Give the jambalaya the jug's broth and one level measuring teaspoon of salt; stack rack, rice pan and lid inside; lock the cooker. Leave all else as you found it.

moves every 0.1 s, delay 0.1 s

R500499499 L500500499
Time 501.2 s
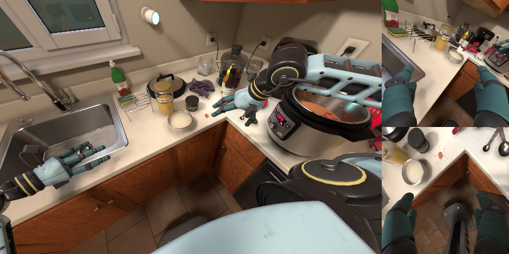C550 R538583334478592531596527488112t519434631i519566631m481566631r481434631e615537278 L418597306553530579582459460112t519566631i519434631m481434631r481566631e417617201 E475549

R500498499 L500498499
R500494499e500495500 L500494499e500494500
R500488499e500488500 L500488499e500488500
R500481499e500481500 L500481499e501481500
R500476498e500477500 L500476498e500477500
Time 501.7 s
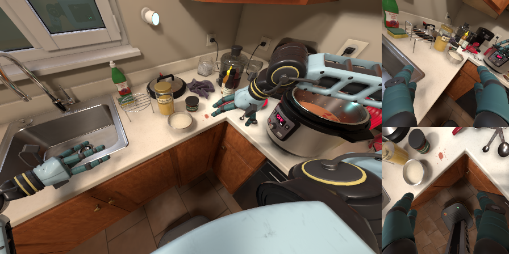C550 R538583334478592531596527488112t519434631i519566631m481566631r481434631e615537278 L418597306553530579582459460112t519566631i519434631m481434631r481566631e417617201 E475549

R500470498e500475501 L500470498e498474501
R500468499e500475501 L500469499e497473501
R500469499e500475501 L500469499e498473502
R500472499e500475501 L500472499e499474501
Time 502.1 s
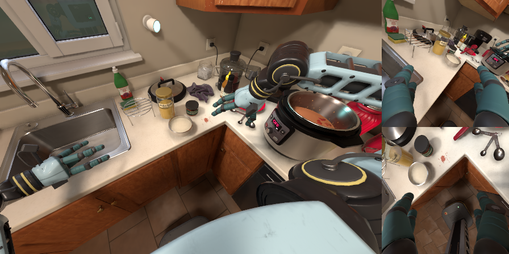C550 R538581334478592531596527488112t519434631i519566631m481566631r481434631e615536278 L418596306553530579582459460112t519566631i519434631m481434631r481566631e417615202 E475549

R500475499e500475500 L500475499e500475500
R500475498e500475500 L500475499e500475500
R500474498e500475500 L500474499e500475500
R500475498e500475500 L500475498e501475500
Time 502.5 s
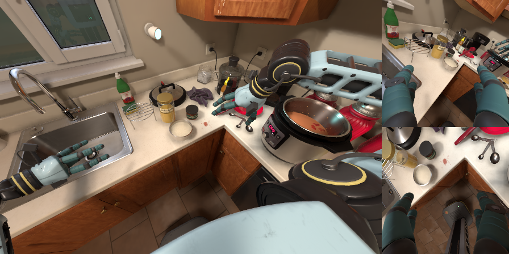C550 R538581334478592531596527488112t519434631i519566631m481566631r481434631e615536278 L418595306553530579582459460112t519566631i519434631m481434631r481566631e416615202 E475549

R500474499e500475500 L500475498e500475500
R500476499e500475500 L500476499e500475500
R500475499e500475500 L500475499e500475500
R500475499e500475500 L500475499e500475500
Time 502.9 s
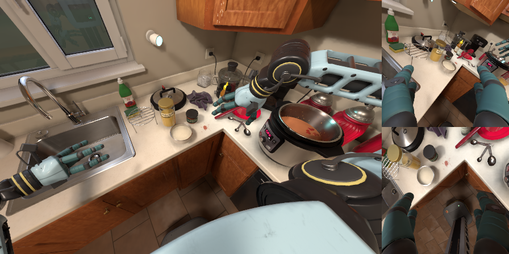C550 R538581334478592531596527488112t519434631i519566631m481566631r481434631e615536278 L418595306553530579582459460112t519566631i519434631m481434631r481566631e417615202 E475549

R500475498e500476500 L500475499e500475500
R500474498e500476500 L500474498e500475500
R500475498e500476500 L500474498e500475500
R500475499e500475500 L500475498e500475500
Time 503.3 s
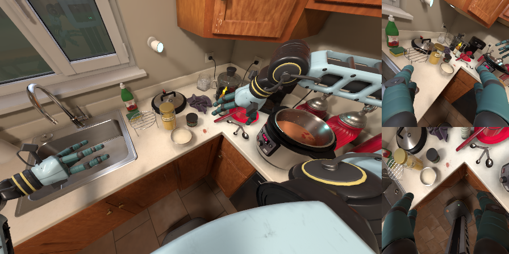C550 R538581334478592531596527488112t519434631i519566631m481566631r481434631e615536278 L418595306553530579582459460112t519566631i519434631m481434631r481566631e417615202 E475549

R500475499e500475500 L500476499e501475500
R500476499e500474500 L500477499e502475500
R500480499e500474499 L500480499e503475498
R500486498e500480499 L500486499e503482498
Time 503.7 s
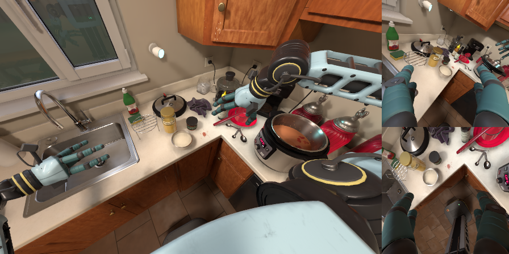C550 R537582334478592531596527488112t519434631i519566631m481566631r481434631e615536278 L418596306553530579582459460112t519566631i519434631m481434631r481566631e417616201 E475549

hold
hold
hold
hold
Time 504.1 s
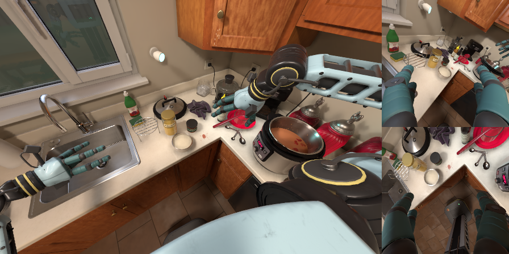C550 R537583334478592531596527488112t519434631i519566631m481566631r481434631e615537278 L418597306553530579582459460112t519566631i519434631m481434631r481566631e418617201 E475549

R497499497499501502500
R488499493496503508500
R475498488490505516500e498503506
R460495481483509525500e498505509
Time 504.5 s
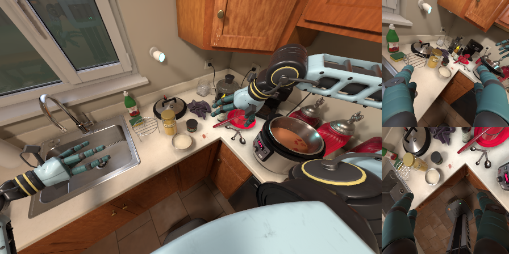C550 R535583333474592529594531485112t519434631i519566631m481566631r481434631e615537278 L418597306553530579582459460112t519566631i519434631m481434631r481566631e417617201 E475549

R447489476474513533500e498508513
R437478472465519540500e497510515 L500499499
R431464471455524546500e497513516
R430447476444529550500e496515517
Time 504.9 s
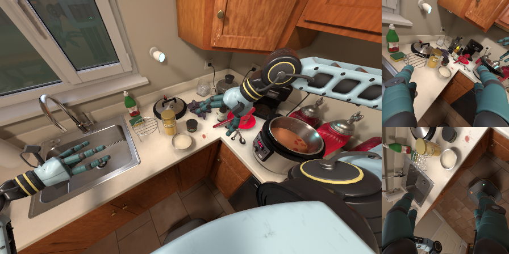C550 R515578325442581508570555455112t519434631i519566631m481566631r481434631e614541283 L418597306553530579582459460112t519566631i519434631m481434631r481566631e417617201 E475549

R435432488433532552500e496517518
R446421506422535552500
R461418529412536551500
R477426552403535550500
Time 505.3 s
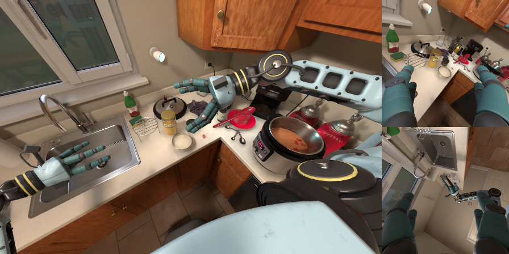C550 R493554322405530494512518402112t519434631i519566631m481566631r481434631e612547290 L418597306553530579582459460112t519566631i519434631m481434631r481566631e418617201 E475549

R493444571398534548500
R505471584395533545500
R513504584394531540500
R515535574395528535500
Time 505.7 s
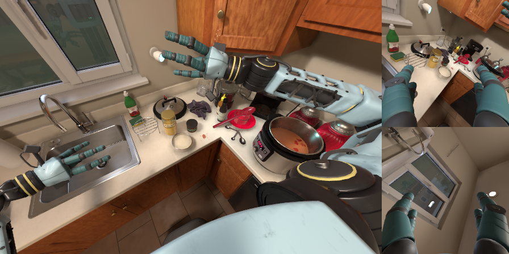C550 R491535347406485531498413451112t519434631i519566631m481566631r481434631e609556296 L418597306553530579582459460112t519566631i519434631m481434631r481566631e418617201 E475549

R514559555400526529500
R510574530406523523500
R506579506415520516500
R503574486425516510500
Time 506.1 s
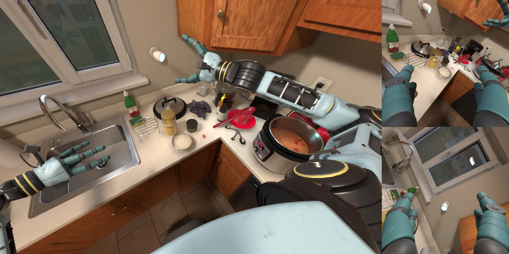C550 R496556366423515562532425558112t519434631i519566631m481566631r481434631e605566300 L418597306553530579582459460112t519566631i519434631m481434631r481566631e418617201 E475549

R501563474436512505500
R500549470449508502500e490516506
R500535472462505500500
R500521480475503499500
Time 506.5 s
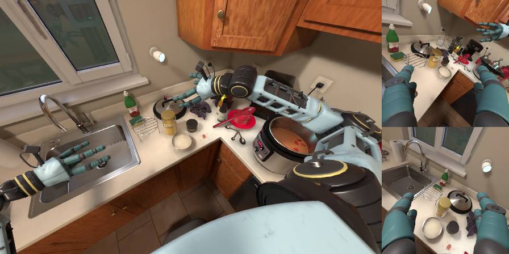C550 R496578358428551547547486587112t519434631i519566631m481566631r481434631e602571301 L418597306553530579582459460112t519566631i519434631m481434631r481566631e418617201 E475549

R500510488
R500503495495500499500
hold
hold
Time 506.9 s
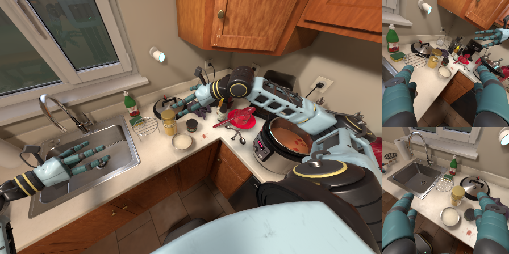C550 R496582354429559539548500587112t519434631i519566631m481566631r481434631e602572302 L418597306553530579582459460112t519566631i519434631m481434631r481566631e418617201 E475549

hold
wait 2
R501499497
hold
hold
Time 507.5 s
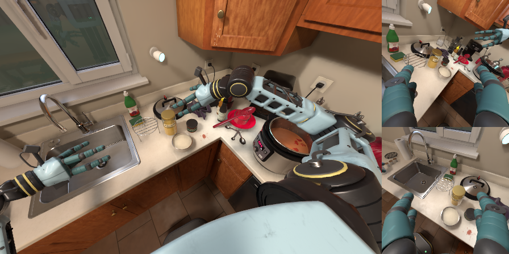C550 R496582354429559539548500588112t519434631i519566631m481566631r481434631e602571302 L418597306553530579582459460112t519566631i519434631m481434631r481566631e418617201 E475549

hold
hold
B501500497
B503500487
B506500472
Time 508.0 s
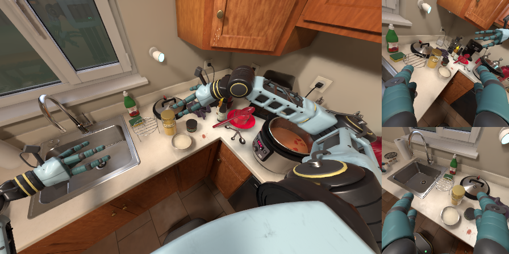C550 R496582354429559539548500588112t519434631i519566631m481566631r481434631e602572302 L418597306553530579582459460112t519566631i519434631m481434631r481566631e418617202 E475549

B509499457
B511499445
B513499436
B514499433
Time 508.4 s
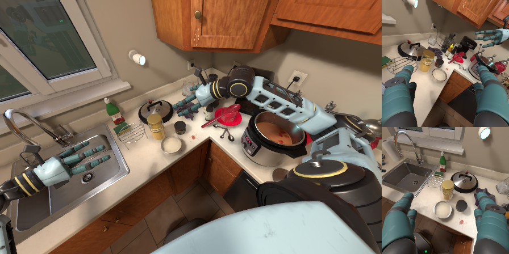C550 R496582354429559539548500588112t519434631i519566631m481566631r481434631e602572302 L418597306553530579582459460112t519566631i519434631m481434631r481566631e418617201 E475549

B514499434
B512499440
B510499450
B508499463
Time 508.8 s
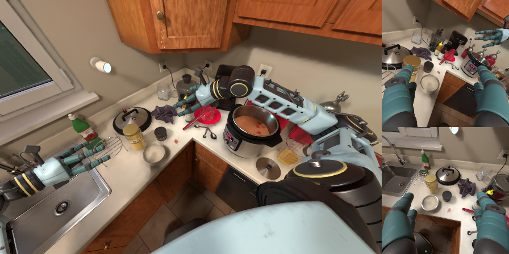C550 R496582354429559539548500588112t519434631i519566631m481566631r481434631e602571301 L418597306553530579582459460112t519566631i519434631m481434631r481566631e418617200 E475549

B505500479
B502500490
B503501486
B506502471
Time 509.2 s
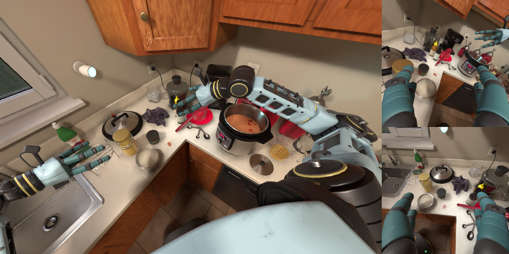C550 R496582354429559539548500588112t519434631i519566631m481566631r481434631e602571302 L418597306553530579582459460112t519566631i519434631m481434631r481566631e418617201 E475549

B509503455
B512504443
B514505436
B515505434
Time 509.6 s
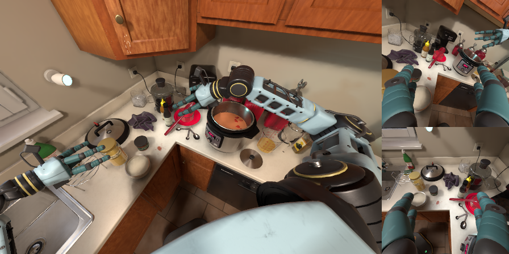C550 R496582354429559539548500588112t519434631i519566631m481566631r481434631e602572302 L418597306553530579582459460112t519566631i519434631m481434631r481566631e417617201 E475549

B514504437
B512503444
B510503454
B507503469
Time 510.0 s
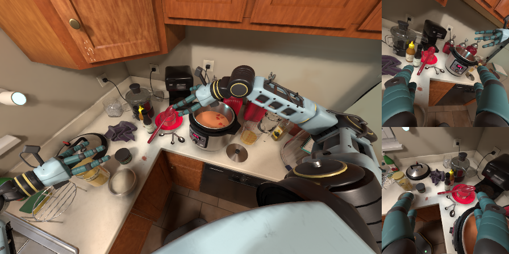C550 R496582354429559539548500588112t519434631i519566631m481566631r481434631e602571301 L418597306553530579582459460112t519566631i519434631m481434631r481566631e418617201 E475549

B503501485
B501501490
B503503480
B506505464
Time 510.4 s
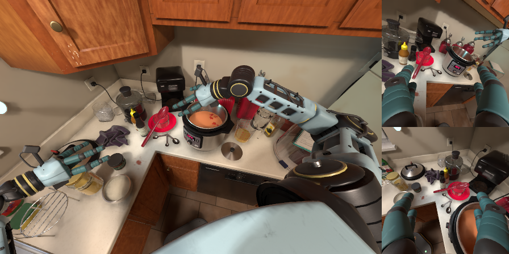C550 R496582354429559539548500588112t519434631i519566631m481566631r481434631e602571302 L418597306553530579582459460112t519566631i519434631m481434631r481566631e418617201 E475549

B509507450
B510509440
B511510435
B512509435
